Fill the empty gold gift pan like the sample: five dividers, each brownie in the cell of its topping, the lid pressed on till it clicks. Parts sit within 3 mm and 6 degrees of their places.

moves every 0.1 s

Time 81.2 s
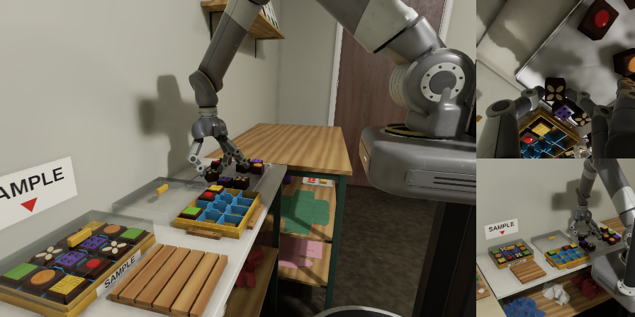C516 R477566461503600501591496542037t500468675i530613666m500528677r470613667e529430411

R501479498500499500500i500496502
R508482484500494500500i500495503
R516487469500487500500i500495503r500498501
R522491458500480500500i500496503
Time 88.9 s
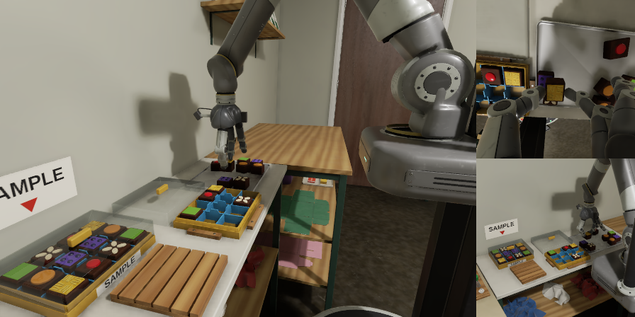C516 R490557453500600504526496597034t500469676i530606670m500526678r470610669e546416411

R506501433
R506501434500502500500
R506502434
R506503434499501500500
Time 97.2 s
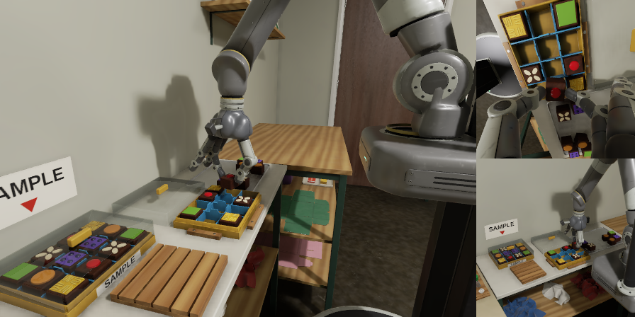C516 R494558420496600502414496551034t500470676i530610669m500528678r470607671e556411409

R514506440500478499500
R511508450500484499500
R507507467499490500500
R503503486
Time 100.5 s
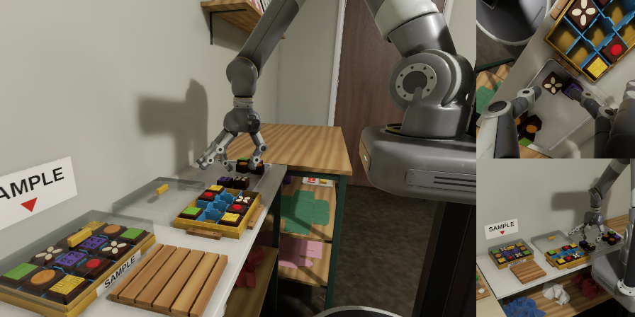C516 R502559454497600498407496462052t500461676i530624657m500536678r470622660e564415431

R503502565501472500500r500503497
R503504565501473500500
R502505564500474500500
R502506564500475500500r500503497
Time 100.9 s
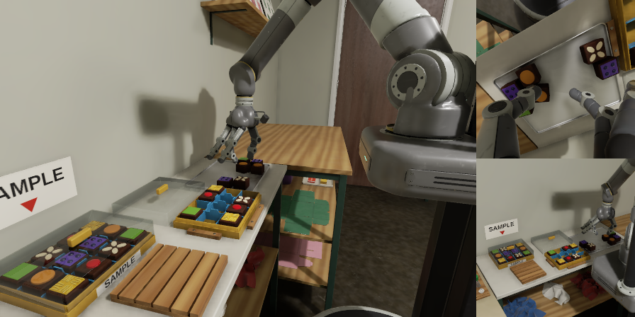C516 R503561483498600497431496428052t500461676i530625657m500536678r470622660e567424448

R502508562501478501500
R502509552501482501500
R502509540501487500500
R501506521501494500500
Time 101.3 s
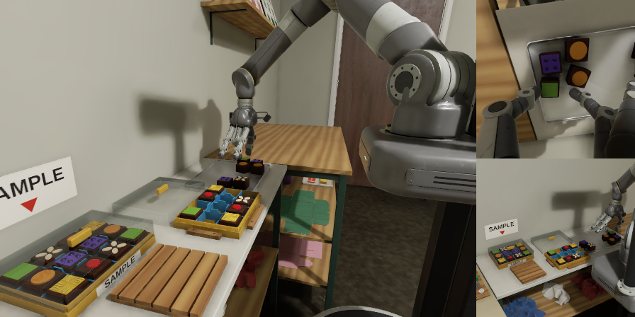C516 R505564504498600496452495412052t500461676i530625657m500536678r470622659e569436461

R500502506
hold
R499499499501500500500
R499501499t500504500m500496500r500503498
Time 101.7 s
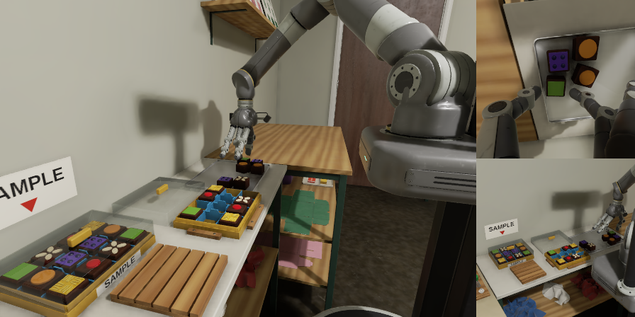C516 R505565508498600496455496411052t500461676i530625657m500536678r470622659e569437462

R499506499t500505500
R499511499m500496500
R499511500500499500500t500505500m500496500
R500507500t500505500m500496500
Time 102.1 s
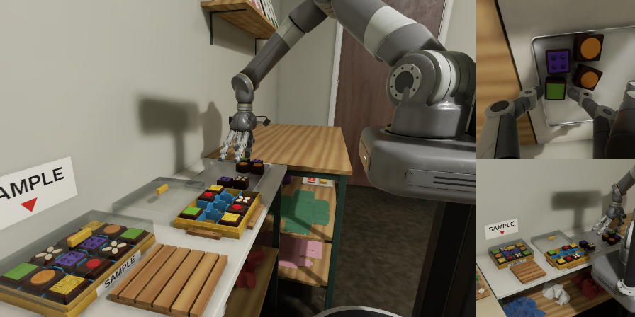C516 R505569508499600497456496410043t500466676i530625657m500532678r470624657e568438463

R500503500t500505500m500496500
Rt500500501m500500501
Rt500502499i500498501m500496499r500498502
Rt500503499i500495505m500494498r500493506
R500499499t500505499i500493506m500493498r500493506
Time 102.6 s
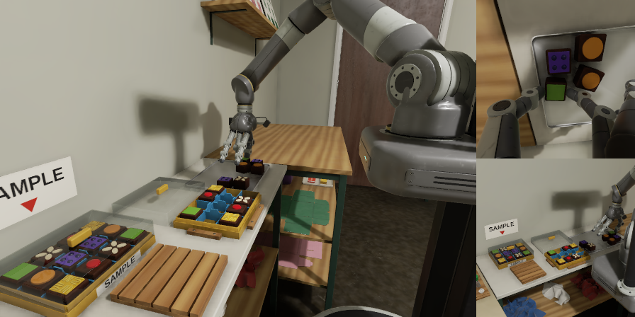C516 R505570508498600497456496410039t500468676i530623658m500530678r470624658e568439464

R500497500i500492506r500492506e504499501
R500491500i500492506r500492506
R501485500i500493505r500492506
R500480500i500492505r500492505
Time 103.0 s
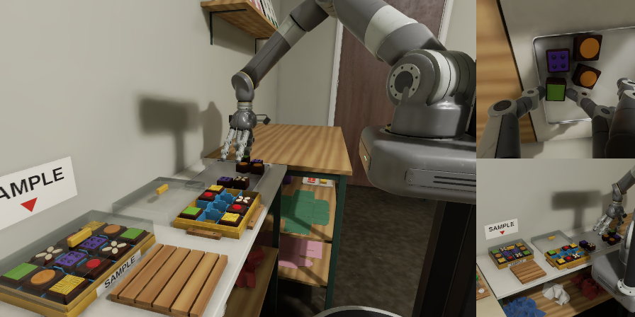C516 R505566507498600497456496410036t500469676i530613666m500529677r470613666e569437463

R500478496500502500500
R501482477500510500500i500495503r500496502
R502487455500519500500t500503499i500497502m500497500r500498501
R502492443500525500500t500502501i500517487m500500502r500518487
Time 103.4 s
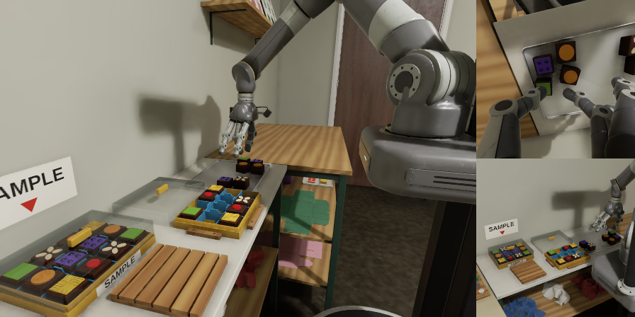C516 R505558497498600497443496418028t500472675i530606670m500524676r470607670e570428454

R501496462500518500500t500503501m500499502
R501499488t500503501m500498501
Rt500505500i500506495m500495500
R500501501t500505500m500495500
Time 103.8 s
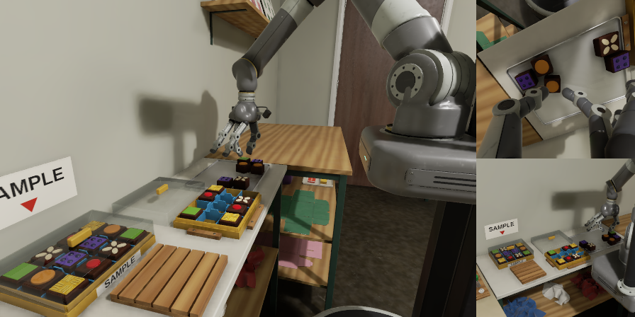C516 R505557488497600498430497428023t500476676i530624657m500522678r470624657e570423448

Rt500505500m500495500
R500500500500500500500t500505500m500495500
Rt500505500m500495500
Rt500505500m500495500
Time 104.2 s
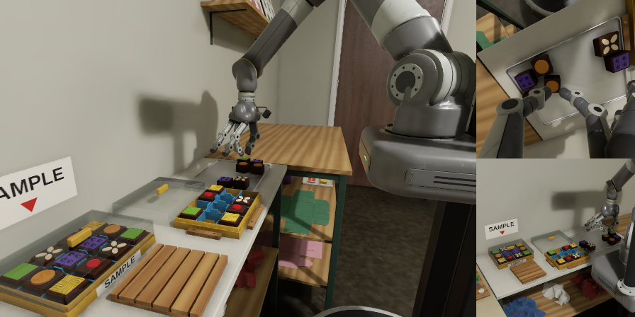C516 R505557488497600498430497428012t500481676i530625657m500517678r470625657e570423448

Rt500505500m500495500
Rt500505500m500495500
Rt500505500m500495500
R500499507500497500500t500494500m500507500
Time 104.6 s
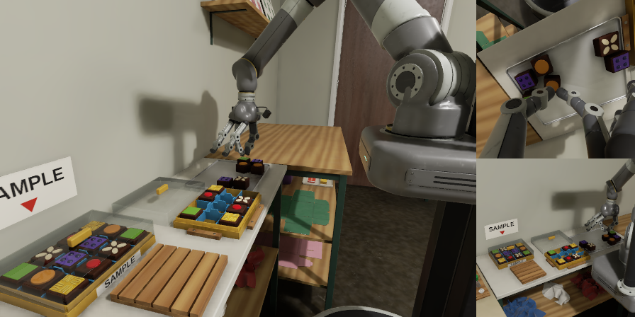C516 R505557488497600498430497428000t500487676i530625657m500510678r470625657e570423448

R499498530500489500500t500484500m500517500
R499503547500482500500t500476500m500524500
R499519545499480500500t500479500m500520500
R499528531500484500500
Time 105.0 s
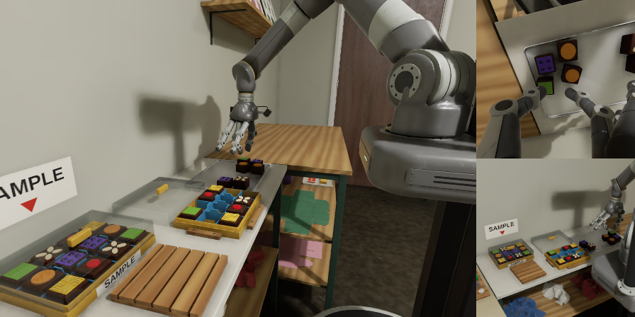C516 R505560504498600496449496414040t500468676i530625657m500531678r470625657e570432459

R499518515501491500500
R500505504
Rm500501500
hold
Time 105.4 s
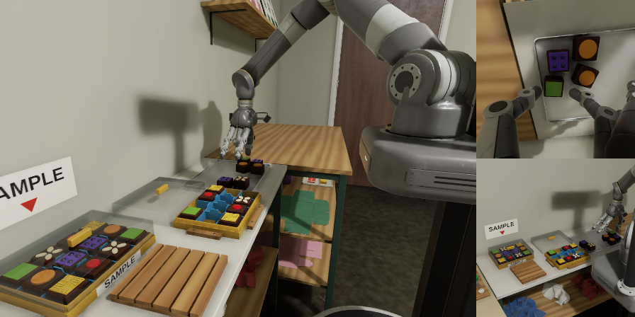C516 R505565508498600497456496410052t500461676i530624657m500536678r470625657e569437462

hold
hold
hold
R500505502500501500500t500505500m500495500
R500511503
